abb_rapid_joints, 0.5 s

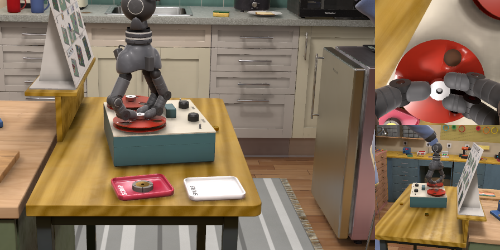R joints 132 5 -128 101 -49 35 -46, 725 83 101, 0 0 -100, -64 -77 0, 14, tips 0 -20 157, 15 17 159, -15 17 160. Torso joints 548. Base. Camera 355 1443 512, 18 -94 -29, -98 -19 2
MoveAbsJ [132.1,5.0,-128.5,101.4,-49.2,34.5,-45.8], vmax, fine, tool0;
g_MoveTo 14.2;
Set_thumb [0.0,-19.7,157.3];
Set_index [15.2,17.0,159.3];
Set_middle [-15.2,17.1,159.8];
Set_torso [548.3];
Set_base [0.0,0.0,0.0];

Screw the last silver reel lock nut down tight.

MoveAbsJ [126.9,8.3,-120.9,100.1,-59.6,31.7,9.5], vmax, fine, tool0;
g_MoveTo 0.1;
Set_thumb [0.0,-12.7,155.1];
Set_index [15.2,11.8,157.1];
Set_middle [-15.2,10.7,157.3];
Set_torso [547.1];
Set_base [0.0,0.1,0.0];
